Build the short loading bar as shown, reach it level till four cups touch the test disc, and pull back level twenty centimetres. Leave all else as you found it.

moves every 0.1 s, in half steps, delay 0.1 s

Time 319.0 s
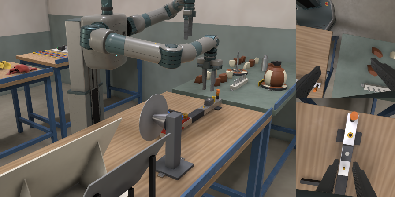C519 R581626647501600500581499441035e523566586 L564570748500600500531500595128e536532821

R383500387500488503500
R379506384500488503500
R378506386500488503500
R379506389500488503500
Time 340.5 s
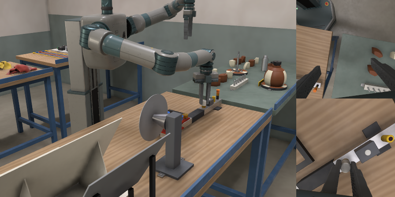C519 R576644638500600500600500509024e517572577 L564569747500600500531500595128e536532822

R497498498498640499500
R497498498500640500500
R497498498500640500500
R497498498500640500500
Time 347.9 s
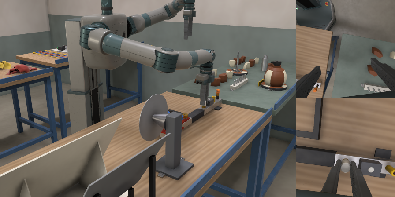C519 R576644638500600500569500573023e517569576 L564569747500600500531500595128e536532822

R497498498500634500500
R497498498500634500500
R497498498499634502500
R497498498499634502500
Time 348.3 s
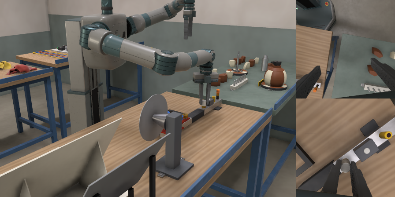C519 R576644638500600501600500502023e516572576 L564569747500600500531500595128e536532822

R497498498499634502500
R497498498500634500500e498526509
R497498498499634502500
R497498498499634502500
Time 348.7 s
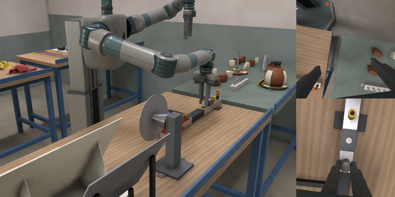C519 R576644638500600500571500429023e516575577 L564569747500600500531500595128e536532822

R497498498499634502500
R497498498500634500500
R497498498500634500500
R497498498500634500500
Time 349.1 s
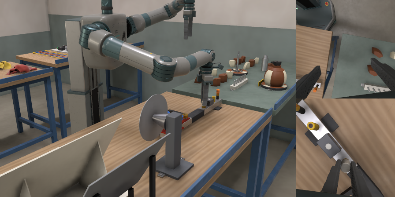C519 R576644638500600500499500400023e515579578 L564569747500600500531500595128e536532822

R497498498499634502500
R497498498499634502500
R497500498500634500500
R497500498500634500500
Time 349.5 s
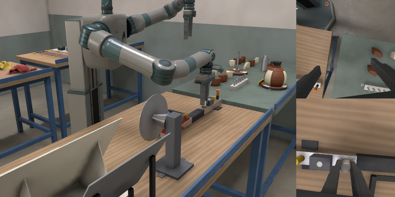C519 R576644638500600500427500431023e514584579 L564569747500600500531500595128e536532822

R497500498500628500500
R497500498499618502500
R497500498500598500500
R497498498500572500500
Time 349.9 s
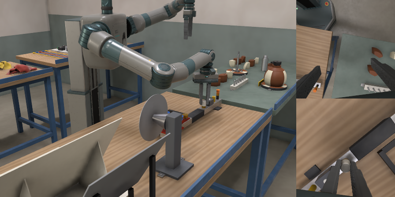C519 R576644638500600500400500501023e513588580 L564569747500600500531500595128e536532822

R497498498500544500500
hold
hold
hold
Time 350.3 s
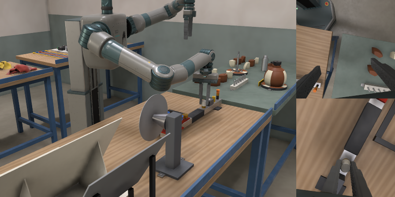C519 R576645638500600500406500534023e513590581 L564570747500600500531500595128e536532822

hold
R497498498500500500515
R497498498500500500510
hold
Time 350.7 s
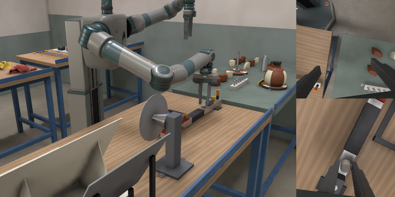C519 R576645638500600500406500535037e513591581 L564569747500600500532500595128e536532821

hold
R499498502500490500500
R499498502500472500500
R497498500500442500500
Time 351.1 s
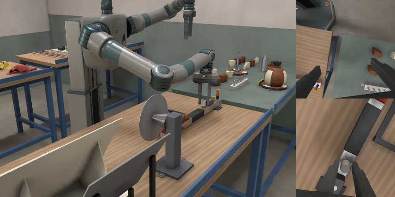C519 R576645638500600500405500532033e513590581 L564569747500600500532500595128e536532822

R496498499500408500500
R496498499500382500500
R498498499500368500500
R498498499500362500500
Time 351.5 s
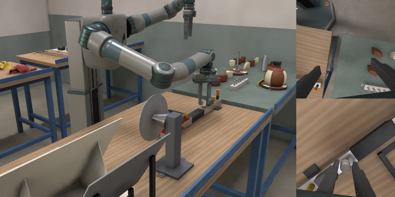C519 R576645638500600500402500478033e514587580 L564569747500600500531500595128e536532822

R497498498500362500500
R497498498502360501500
R497498498502360501500
R498498499502360501500
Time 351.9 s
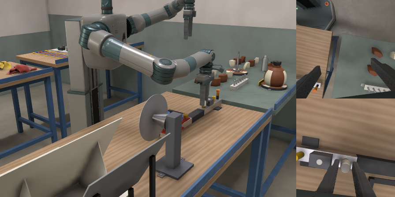C519 R576645638500600500450499413033e515582579 L564569747500600500531500595128e536532822

R498498499501360498500
R497496500501360498500
R496498499501360498500
R497498500502362501500
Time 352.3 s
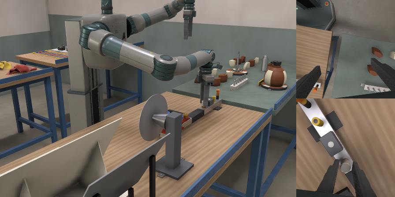C519 R576645638500600500531500405033e516578577 L564569747500600500531500595128e536532822

R498498499502362501500
R498498499500360500500
R498498499500360500500
R497496498500360500500
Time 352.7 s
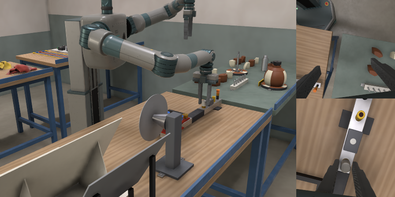C519 R576645638500600500591500459033e516574577 L564569747500600500531500595128e536532822

R497498498502360501500
R497498498502360501500
R498498499500360500500
R497498500500360500500
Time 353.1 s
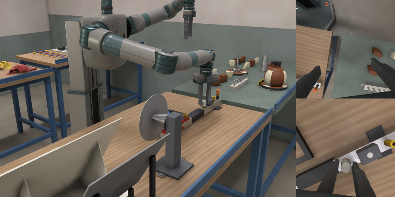C519 R576645638500600500591500540033e517571577 L564569747500600500531500595128e536532822

R497498500500360500500
R496498499500362500500
R498496499502362501500
R498498499502366501500
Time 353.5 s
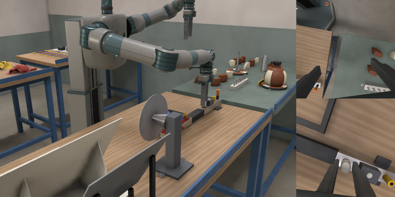C519 R576645638500600500532500595033e517568577 L564569747500600500531500595128e536532822

R498498499500374500500
R497498500501394498500
R496498499500422500500
R497498498500452500500
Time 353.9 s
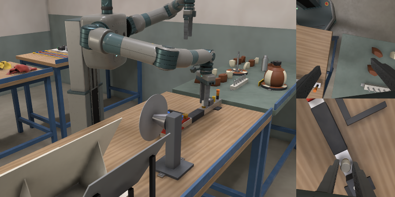C519 R576645638500600500462500592033e518566577 L564569747500600500531500595128e536532822

hold
hold
hold
hold
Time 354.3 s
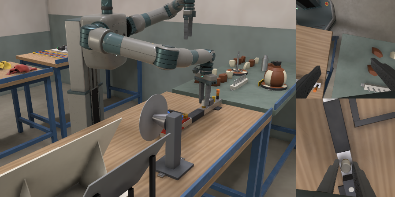C519 R576645638500600500448500586033e518566577 L564569747500600500531500595128e536532822

R497498500500500500466
hold
hold
hold
R498498499500510500500
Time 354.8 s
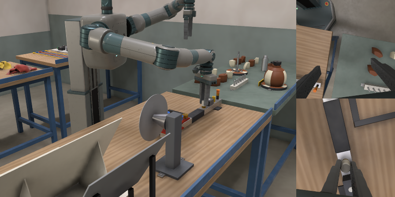C519 R576645638500600500448500586024e518566577 L564569747500600500531500595128e536532822

R498498499500526500500
R497498500501556498500
R497498500501590498500
R497498500500616500500
